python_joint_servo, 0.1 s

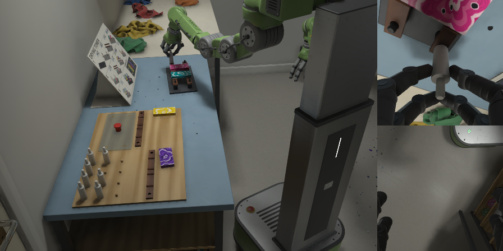R joints 24 -38 61 96 105 165 -9, 338 -311 22, 0 0 -100, 0 100 0, 126, tips 18 -74 147, 18 74 147, -18 74 147, -18 -74 147. L joints 3 53 9 45 149 98 63, 790 237 110, 43 4 -90, -10 99 0, 16, tips 18 16 146, 18 -16 146, -18 -7 143, -18 6 143. Torso joints 669. Base. Camera -830 936 887, 73 -35 -58, -47 -88 -5
right.servo_j([0.418, -0.666, 1.059, 1.672, 1.830, 2.880, -0.160])
right.gripper.move(0.126)
right.move_thumb(0.018, -0.074, 0.147)
right.move_index(0.018, 0.074, 0.147)
right.move_middle(-0.018, 0.074, 0.147)
right.move_ring(-0.018, -0.074, 0.147)
left.servo_j([0.048, 0.918, 0.164, 0.780, 2.600, 1.702, 1.107])
left.gripper.move(0.016)
left.move_thumb(0.018, 0.016, 0.146)
left.move_index(0.018, -0.016, 0.146)
left.move_middle(-0.018, -0.007, 0.143)
left.move_ring(-0.018, 0.006, 0.143)
torso.move(0.669)
base.move(0.000, 0.000, 0.000)

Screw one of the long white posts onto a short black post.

left.servo_j([0.048, 0.914, 0.158, 0.780, 2.606, 1.688, 1.113])
left.gripper.move(0.002)
left.move_thumb(0.018, 0.005, 0.142)
left.move_index(0.018, 0.001, 0.140)
left.move_middle(-0.018, -0.002, 0.140)
left.move_ring(-0.018, 0.001, 0.140)
